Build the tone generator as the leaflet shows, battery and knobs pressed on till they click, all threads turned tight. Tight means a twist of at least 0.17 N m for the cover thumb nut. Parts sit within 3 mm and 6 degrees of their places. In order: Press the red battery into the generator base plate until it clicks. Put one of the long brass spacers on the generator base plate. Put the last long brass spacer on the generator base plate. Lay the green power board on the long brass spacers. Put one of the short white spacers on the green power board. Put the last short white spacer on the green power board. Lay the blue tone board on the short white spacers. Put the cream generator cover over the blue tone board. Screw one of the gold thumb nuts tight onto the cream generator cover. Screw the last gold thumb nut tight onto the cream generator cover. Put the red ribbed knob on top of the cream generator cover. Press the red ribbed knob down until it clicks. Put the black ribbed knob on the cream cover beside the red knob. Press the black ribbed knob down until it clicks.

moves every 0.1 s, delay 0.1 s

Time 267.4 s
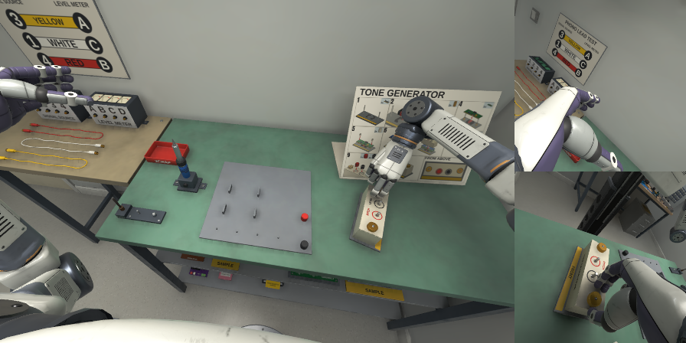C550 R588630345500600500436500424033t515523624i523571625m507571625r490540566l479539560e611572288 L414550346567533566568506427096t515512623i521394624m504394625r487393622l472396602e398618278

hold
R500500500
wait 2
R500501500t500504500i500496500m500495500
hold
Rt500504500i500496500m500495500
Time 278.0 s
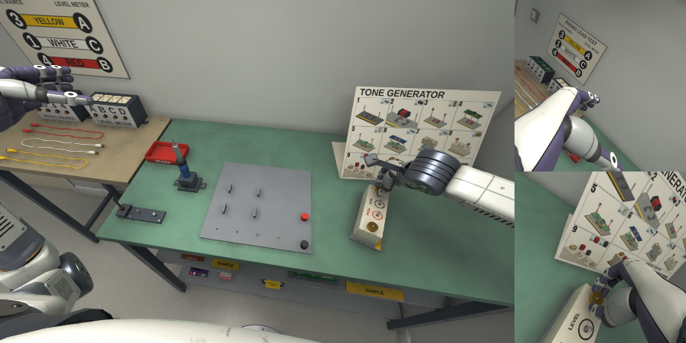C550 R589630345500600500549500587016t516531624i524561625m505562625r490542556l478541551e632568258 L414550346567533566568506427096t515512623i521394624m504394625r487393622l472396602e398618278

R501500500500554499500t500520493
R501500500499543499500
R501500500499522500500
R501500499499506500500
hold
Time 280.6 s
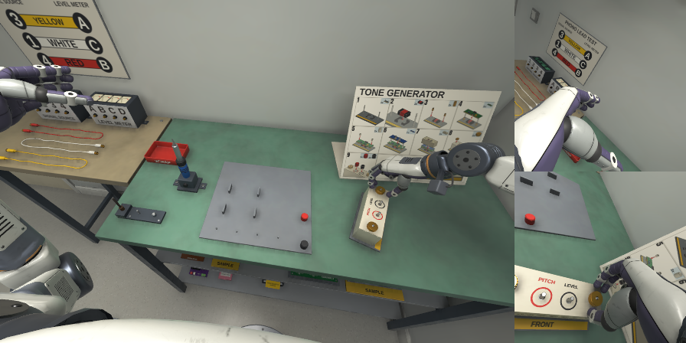C550 R589630345501600500430501571033t515523624i524571625m506571626r490540566l478539560e634559256 L414550346567533566568506427096t515512623i521394624m504394625r487393622l472396602e398618278

R499500500501452500500e485509534
R499501500501448500500
R499500501500446500500
R499501500499446500500e471503545
R500500500500446500500
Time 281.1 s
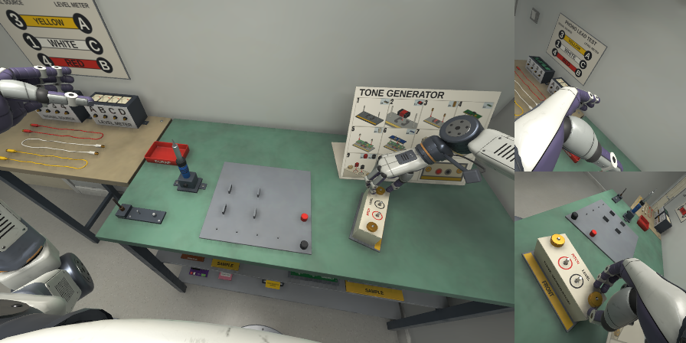C550 R589630345500600500400500494033t515523624i524571625m506571626r490540566l478539560e625564272 L414551346567533566569506427096t515512623i521394624m504394625r487393622l472396602e398618278

R501499501500446499500
R500499500500454499500
R500500500500474499500
hold
hold
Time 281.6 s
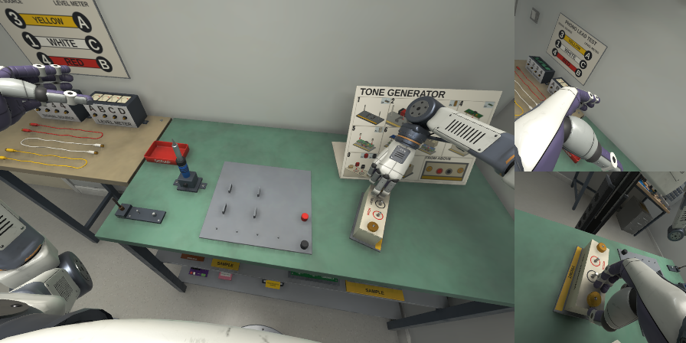C550 R589629344499600500435499424033t515523624i524571625m506571626r490540566l478539560e613564288 L414550346567533566568506427096t515512623i521394624m504394625r487393622l472396602e398618278

R501500500
Rt500504500i500497500m500496500
R501500500t500505500i500496500m500495500
R502501499t500505500i500496500m500494500
Rt500505500i500496500m500494500
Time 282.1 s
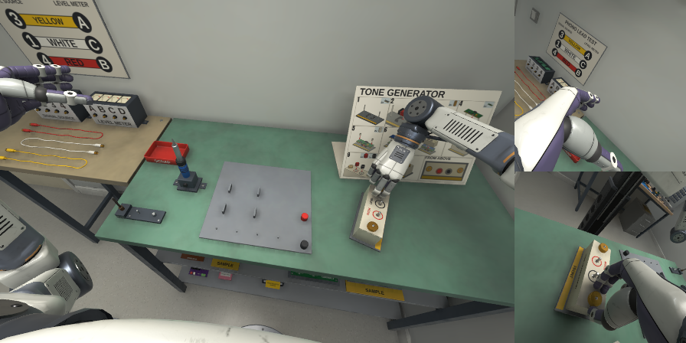C550 R589629344499600500436500424027t515526624i524568625m506568626r490540566l478539560e612564289 L414550346567533566568506427096t515512623i521394624m504394625r487393622l472396602e398618278

Rt500504500i500496500m500494500
Rt500499500i500496500m500497500
Ri500496500m500500499
Ri500495500
Rt500504499i499499500m500497499
Rt501511497i499497498m500493498r500500498l501500498
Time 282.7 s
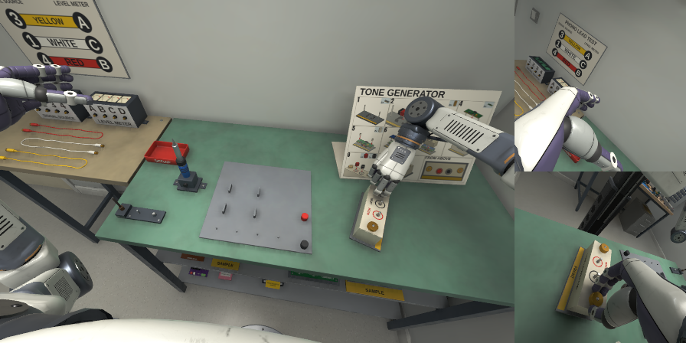C550 R589629344500600500436500424021t515527625i524562626m506564625r490540566l478539560e613564289 L414550346567533566568506427096t515512623i521394624m504394625r487393622l472396602e398618278

Rt501512497i499496498m500493498r500500497
R500500500500508500500t501512497i499495498m500493497r500500497l501500497e504497497
R500500500500518500500t501513497i499494499m500492497r500500497
R500500500500532500500t501515496i499494498m499491497r500500497l501500498
R500500500500545500500r500500497l500500498e526501470
R501500500500552500500i498493498r500500497l500500498
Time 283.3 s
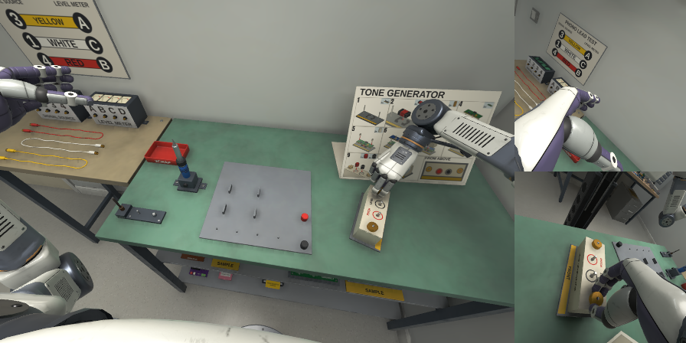C550 R589630344500600500419500442017t515530624i524562625m506562625r490540562l479539556e617564284 L414550346567533566568506427096t515512623i521394624m504394625r487393622l472396602e398618278

R501500500500554500500t502517495i498492498m500490496l500500498
R501500500501553500500t502519494i498491497m500489495r500501497l500501498e527494457
R501500500501553500500i498490497m500488495l500501498
R501500500501550500500
R501500500501545500500r499501499l500501499e513485472
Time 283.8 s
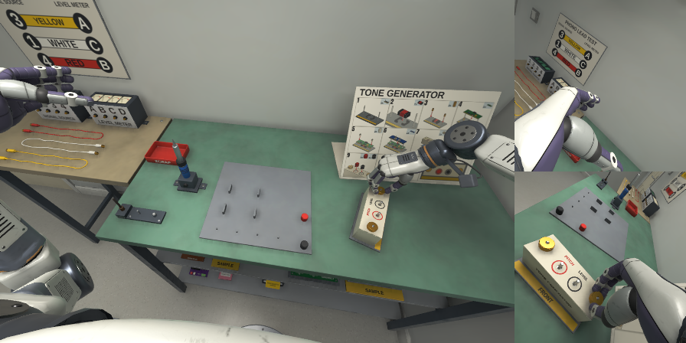C550 R589630344501600499405501531016t515531624i524562625m506562625r490541558l479540552e630562264 L414551346567533566568506427096t515512623i521394624m504394625r487393622l472396602e398618278

R502500500501541500500
R502500500501537500500
R501501500500533500500t500519494r500501499l500501499
R501501500500532500500
R501501500500533500500t500518494i499491497m500489495r500501499
